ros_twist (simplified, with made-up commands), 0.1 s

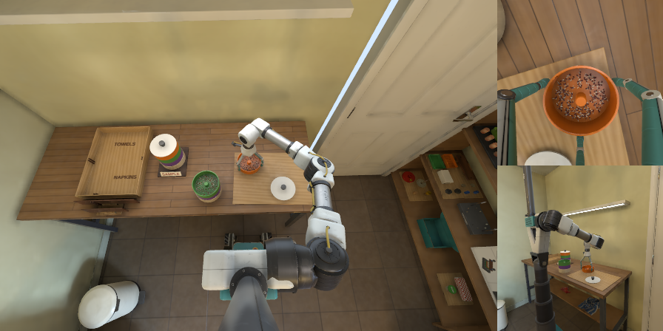R 570 -11 43, 0 0 -100, 67 -74 0, 140, tips 0 -74 199, 66 39 199, -68 40 199. Base. Camera 37 -6 1166, 41 0 -91, -1 -100 0

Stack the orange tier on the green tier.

twist: {linear: {x: 0.000, y: 0.000, z: 0.000}, angular: {x: 0.00, y: 0.00, z: 0.00}}
gripper: {position: 0.123}
thumb: {thumb_x: 0.000, thumb_y: 0.054, thumb_z: 0.002}
index: {index_x: -0.063, index_y: -0.041, index_z: 0.010}
middle: {middle_x: 0.074, middle_y: -0.033, middle_z: 0.011}
cmd_vel: {linear: {x: 0.000, y: 0.000}, angular: {z: 0.00}}
